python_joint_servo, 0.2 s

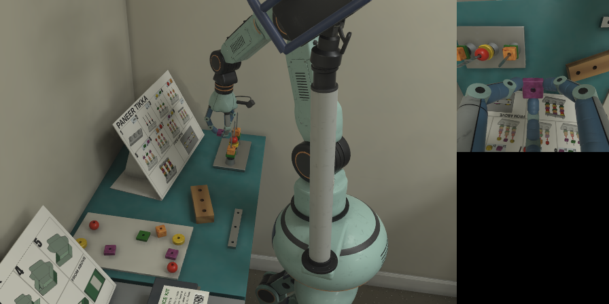R joints 26 5 122 6 45 -103, 333 -157 184, 1 1 -100, 29 96 1, 29, tips 0 -24 146, 20 13 146, -17 11 146. Torso joints 269. Base. Camera -152 996 978, 30 -76 -58, -92 -39 4
arm.servo_j([0.446, 0.090, 2.130, 0.107, 0.791, -1.798])
arm.gripper.move(0.029)
arm.move_thumb(0.000, -0.024, 0.146)
arm.move_index(0.020, 0.013, 0.146)
arm.move_middle(-0.017, 0.011, 0.146)
torso.move(0.269)
base.move(0.000, 0.000, 0.000)

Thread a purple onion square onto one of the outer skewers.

arm.servo_j([0.549, 0.111, 2.105, 0.110, 0.801, -1.889])
arm.gripper.move(0.015)
arm.move_thumb(0.000, -0.016, 0.143)
arm.move_index(0.011, 0.006, 0.141)
arm.move_middle(-0.009, 0.007, 0.143)
